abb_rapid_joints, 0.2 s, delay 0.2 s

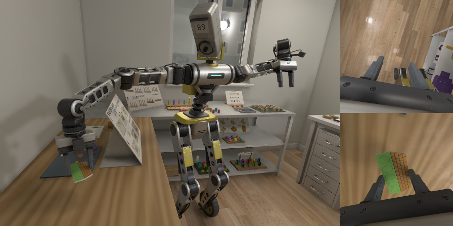R joints 87 83 -110 41 -67 71 -57, 317 -717 123, 11 2 -99, -20 98 0, 57. L joints 135 75 -99 129 -73 95 -134, 344 270 384, 34 -6 -94, -17 -98 0, 60. Torso joints 417. Base. Camera 935 -689 495, -86 42 -29, 43 90 4
T_ROB_R: MoveAbsJ [86.6,82.5,-109.7,41.0,-67.0,71.4,-56.7], vmax, fine, tool0;
T_ROB_R: g_MoveTo 57.2;
T_ROB_L: MoveAbsJ [134.9,74.8,-98.7,129.2,-73.0,95.0,-134.2], vmax, fine, tool0;
T_ROB_L: g_MoveTo 59.6;
Set_torso [416.6];
Set_base [0.0,0.0,0.0];

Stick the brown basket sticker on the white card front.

T_ROB_R: MoveAbsJ [86.6,82.9,-109.6,41.1,-67.0,71.4,-57.0], vmax, fine, tool0;
T_ROB_R: g_MoveTo 52.3;
T_ROB_L: MoveAbsJ [134.9,74.4,-98.7,129.0,-73.0,94.9,-134.0], vmax, fine, tool0;
Set_base [-0.6,-0.1,-2.1];
